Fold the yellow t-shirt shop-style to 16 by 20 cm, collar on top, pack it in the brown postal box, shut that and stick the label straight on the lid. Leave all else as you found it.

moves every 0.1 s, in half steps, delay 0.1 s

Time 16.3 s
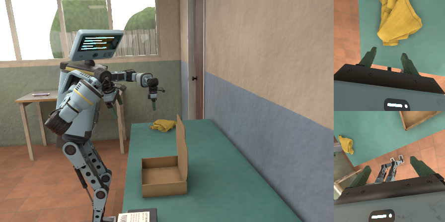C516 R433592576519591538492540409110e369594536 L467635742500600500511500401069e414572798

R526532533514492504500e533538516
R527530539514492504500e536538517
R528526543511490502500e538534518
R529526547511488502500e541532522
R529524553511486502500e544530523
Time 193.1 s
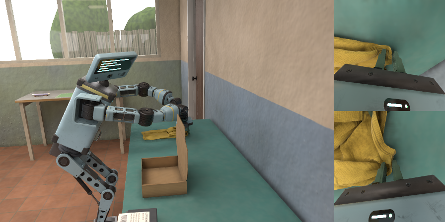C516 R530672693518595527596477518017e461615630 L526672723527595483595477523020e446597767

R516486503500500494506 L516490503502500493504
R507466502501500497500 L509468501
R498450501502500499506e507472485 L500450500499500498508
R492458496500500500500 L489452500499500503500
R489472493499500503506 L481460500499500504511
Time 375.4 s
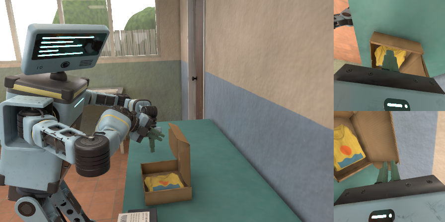C516 R491602502578556527556418509009e444576411 L475645562507593464598500518000e424593643

R517516462503494533500 L508468529496500499500
R519516464503494533503 L509468531496500499500
R519514464506492534503 L510466528496502499500
R517514464506492534494 L514468529496500499500
R517514464503494533500 L524472521496500499500
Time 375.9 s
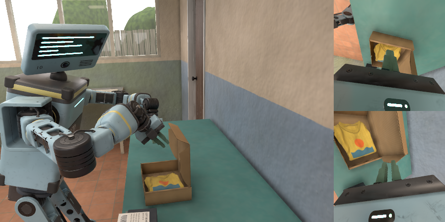C516 R496606492555577534578439512012e437571402 L478635571507591460598500517000e420589648

R517514464503494533495 L532474514
R517512462503494533500 L539478510
R519514464503494533500 L542480506
R524520472503494533500 L542480504
R535528484503496533500 L542480506
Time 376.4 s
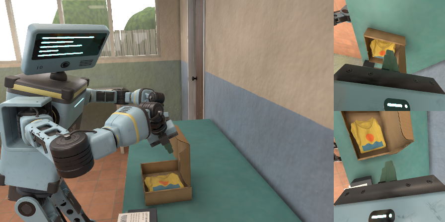C516 R501610481524589539594468515000e438571403 L488628575507591458598500517000e424586645

R545536497503498533500e545506550 L542480504
R553542507502498531500 L540482501
R550540514501498527500 L535486492
R537534521500500523500 L525492481
R520520527 L514494478
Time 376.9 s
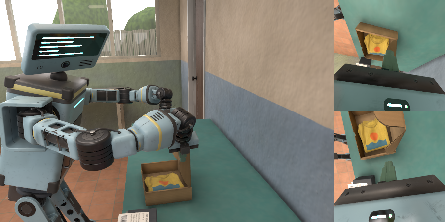C516 R513620482496591542598496517000e451574420 L498623574507591458598500517000e431583638

R505508528499502503500 L507498483
R500502517 L500500489
R500500506500500500500
hold
hold
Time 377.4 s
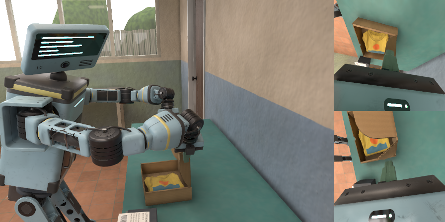C516 R515622486493591541599500517000e453574424 L500623571507591458598500517000e432583636

hold
L499500498
R498500501 L502498495
R499502503 L504496492
R499502504 L503496490
R499502509 L502498489
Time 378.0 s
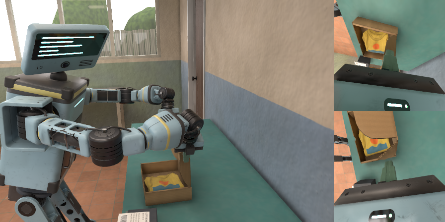C516 R515622487493591541599500517000e453575424 L500622570507591458598500517000e433583635

R497500510 L502500489
R499500509 L502500489
R499500509 L502500489
R499500509 L502500489
R498500511 L502500489
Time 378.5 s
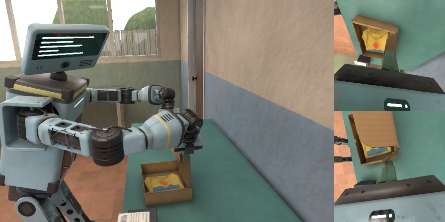C516 R514622489493591541599500517000e453575424 L501622567507591459598500518000e434583634

R498500511 L502500489
R498500511 L502500489
R498500511 L502500489
R498500511 L502500487
R498500511 L502500487
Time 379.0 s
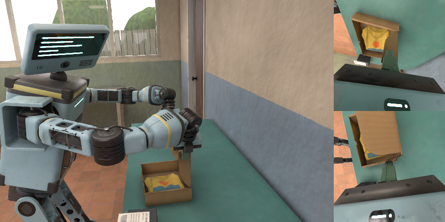C516 R514622492493591541599500517000e454575425 L501622564507591459598500517000e436583632

R498502511 L502500489
R500502511 L503500490
R499500509
L501500497
hold
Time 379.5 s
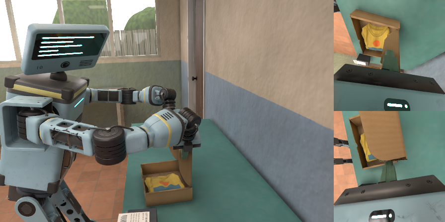C516 R513622494493591541599500517000e454575427 L502622561507591459598500517000e437583630

hold
hold
L499500498
R496502501 L495502498500498500500
R494502500 L492502496
R491502499e497494492 L490504497500498500500
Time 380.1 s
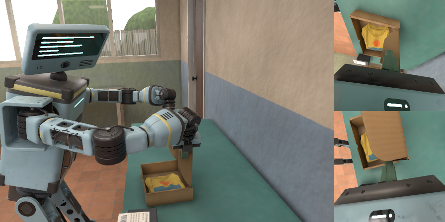C516 R513622494493591541599500517000e454575426 L501622561508591459598500518000e436583630

R490502497 L490504497500496500500
R490502497 L490504497498496501500
R490502497 L490504497498496501500
R491502499 L490504497
R489502500 L490504495500498500500
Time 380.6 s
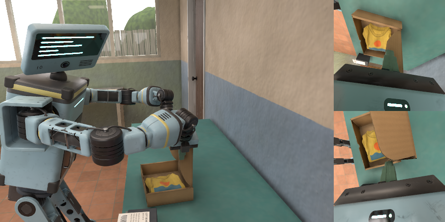C516 R510622494493591541599500517000e453575424 L499623561509591458598500521000e435584632

R489504498 L490504497500496500500
R490504497 L490504497500496500500
R491504499 L490504497500496500500
R491504499 L490504495
R489504498 L490504497500498500500
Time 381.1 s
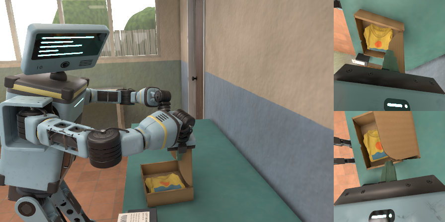C516 R508623493493591541599500517000e452575421 L496624560510591459597500525000e434585634

R489504498 L490506497500498500500
R491504499 L490506497500498500500e496496508
R491504499 L490506497
R489506500 L490504497
R489506500 L490506497
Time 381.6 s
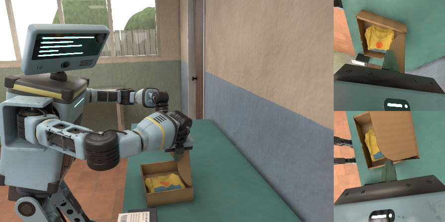C516 R505624493493591542599500517000e451576419 L493625559511591459597500526000e433584635

R490506497 L491506499
R490504497 L491506499
R489504500 L490506497
R489506500 L490506497
R490506497 L490508497
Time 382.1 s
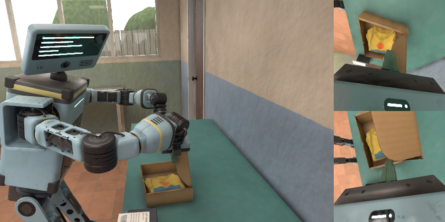C516 R502625492493591542599500517000e449576417 L491627558511591459597500526000e432585636

R490506497 L491508499
R491506499 L491508499
R491506499 L491508499
R491506499 L490508497
R491506499 L492506496
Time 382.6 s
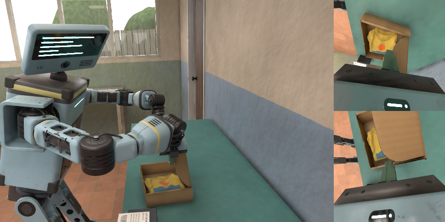C516 R500627492493591542599500517000e448577415 L488628558511591459597500526000e431586638

R490506497 L493506498
R492506496 L491506499
R493506498 L491508499
R491506499 L491508499
R491508499 L491508499
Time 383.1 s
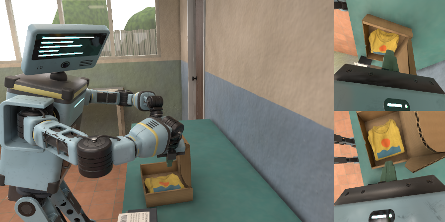C516 R497629491493591542599500517000e447578414 L486630557511591459597500526000e430588638

R491508499 L493508498
R491506499 L493508498
R492506496 L493508498
R492508496 L493508498
R491508499e497496497 L493508498
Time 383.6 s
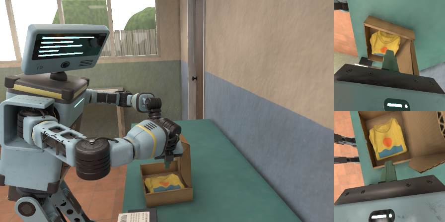C516 R495630491493591542599500517000e445579412 L484633557511591459597500526000e429589639

R491508499 L493508498
R493506498 L493508498
R493510498 L491512499
R494508500 L493508498
R493508498 L493508498
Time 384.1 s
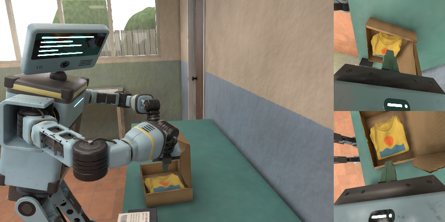C516 R492633490493591542599500517000e444579411 L481635557511591459597500526000e428590640

R493508498 L493508498
R493508498 L493510498
R493508498 L494510500
R493508498 L494510500
R493508498 L495508498
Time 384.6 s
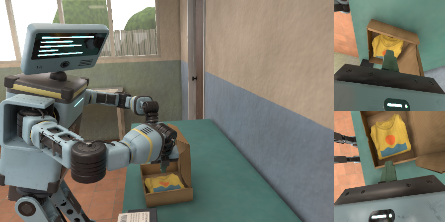C516 R491635490493591542599500517000e443580410 L480637556511591459597500526000e427591640

R493510498 L495510498
R494510500 L493510498
R494508500 L494508500
R496508499 L496508499
R496506499 L497508499
